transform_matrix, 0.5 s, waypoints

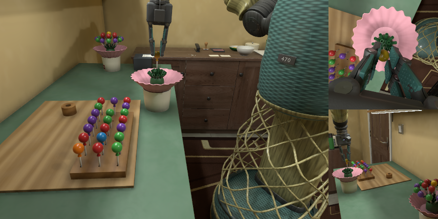R 556 -263 227, 4 -3 -100, -89 46 -5, 19. Camera 917 392 380, -46 -76 -46, -86 51 2
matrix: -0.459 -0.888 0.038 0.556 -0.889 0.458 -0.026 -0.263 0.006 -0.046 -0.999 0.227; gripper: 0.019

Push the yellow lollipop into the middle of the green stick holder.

matrix: -0.459 -0.888 0.038 0.556 -0.889 0.458 -0.026 -0.263 0.005 -0.046 -0.999 0.227; gripper: 0.034
